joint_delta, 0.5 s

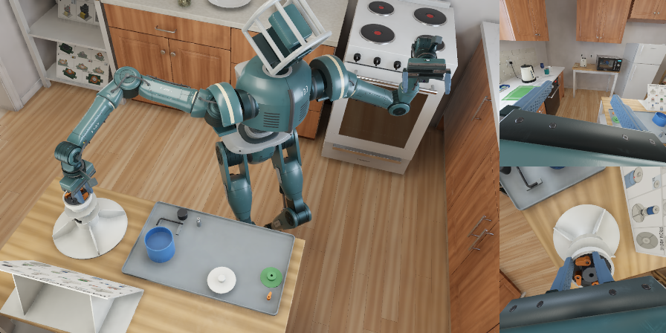R joints 64 129 -88 80 -70 74 -92, 54 -722 212, 0 -1 -100, 65 -76 0, 36. L joints 39 56 33 121 -80 82 -6, 376 329 578, 78 -62 -7, -62 -76 -17, 110. Torso joints 398. Base. Camera 1063 -642 1394, -58 31 -76, 43 90 4

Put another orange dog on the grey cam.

R462502565563500515570500 L501501498500499499500500 B500500500
